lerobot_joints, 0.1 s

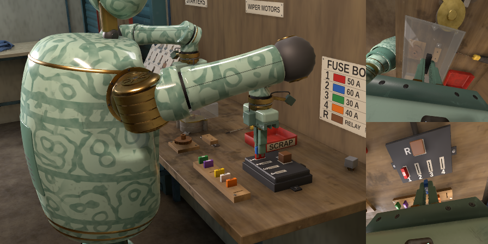R joints 112 18 -113 101 -103 83 -126, 454 -54 948, -1 0 -100, 0 -100 0, 8. L joints 112 69 -99 121 132 -111 -3, 409 318 1019, 0 1 -100, 100 0 0, 11. Torso joints 311. Base. Camera -183 -1094 1444, 35 88 -32, 92 -38 -5
{"right_j1.pos": 111.9, "right_j2.pos": 18.2, "right_j3.pos": -113.0, "right_j4.pos": 100.5, "right_j5.pos": -103.2, "right_j6.pos": 82.8, "right_j7.pos": -126.2, "right_grip.pos": 7, "left_j1.pos": 112.1, "left_j2.pos": 69.2, "left_j3.pos": -98.9, "left_j4.pos": 120.7, "left_j5.pos": 132.5, "left_j6.pos": -111.4, "left_j7.pos": -2.7, "left_grip.pos": 10, "t1.pos": 311.1, "forward.pos": 0.0, "left.pos": 0.0, "turn_left.pos": 0.0}

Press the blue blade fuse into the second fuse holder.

{"right_j1.pos": 109.6, "right_j2.pos": 13.9, "right_j3.pos": -113.2, "right_j4.pos": 91.6, "right_j5.pos": -102.5, "right_j6.pos": 82.3, "right_j7.pos": -130.3, "right_grip.pos": 0, "left_j1.pos": 112.2, "left_j2.pos": 69.2, "left_j3.pos": -98.9, "left_j4.pos": 120.8, "left_j5.pos": 132.6, "left_j6.pos": -111.5, "left_j7.pos": -2.5, "left_grip.pos": 0, "t1.pos": 311.1, "forward.pos": 0.0, "left.pos": 0.0, "turn_left.pos": 0.0}
